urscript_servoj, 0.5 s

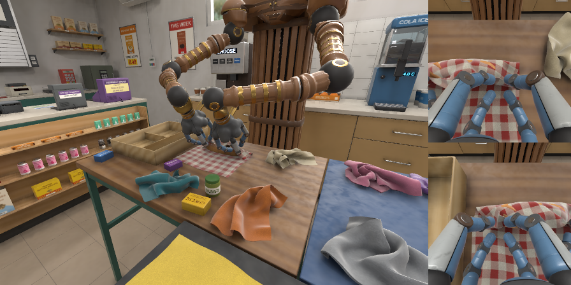R joints 37 64 -99 86 91 -101 8, 537 -150 63, -57 0 -82, 58 71 -40, 32, tips 0 -26 178, 26 0 179, 0 25 179, -26 0 179. L joints 23 59 -91 80 89 -102 15, 537 22 63, -57 0 -82, -58 71 41, 32, tips 0 26 179, 26 0 179, 0 -26 179, -26 0 179. Torso joints 435. Base. Camera 1256 401 391, -77 -53 -36, -56 83 -2
servoj([0.6528, 1.1106, -1.7320, 1.5024, 1.5951, -1.7643, 0.1442]) # right
rq_move(214) # right
set_thumb([0.000, -0.026, 0.178]) # right
set_index([0.026, 0.000, 0.179]) # right
set_middle([0.000, 0.025, 0.179]) # right
set_ring([-0.026, 0.000, 0.179]) # right
servoj([0.3996, 1.0298, -1.5850, 1.3893, 1.5563, -1.7817, 0.2662]) # left
rq_move(214) # left
set_thumb([0.000, 0.026, 0.179]) # left
set_index([0.026, 0.000, 0.179]) # left
set_middle([0.000, -0.026, 0.179]) # left
set_ring([-0.026, 0.000, 0.179]) # left
set_torso([0.435])
set_base([0.000, 0.000, 0.0000])

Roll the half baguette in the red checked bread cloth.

servoj([0.6432, 1.1397, -1.7004, 1.5045, 1.5391, -1.7310, 0.1357]) # right
rq_move(202) # right
set_thumb([0.000, -0.030, 0.178]) # right
set_index([0.031, 0.000, 0.178]) # right
set_middle([0.000, 0.030, 0.179]) # right
set_ring([-0.031, 0.000, 0.179]) # right
servoj([0.3955, 1.0652, -1.5643, 1.3934, 1.4999, -1.7534, 0.2540]) # left
rq_move(202) # left
set_thumb([0.000, 0.031, 0.179]) # left
set_index([0.030, 0.000, 0.179]) # left
set_middle([0.000, -0.030, 0.179]) # left
set_ring([-0.030, 0.000, 0.179]) # left
set_base([0.000, 0.000, 0.0002])
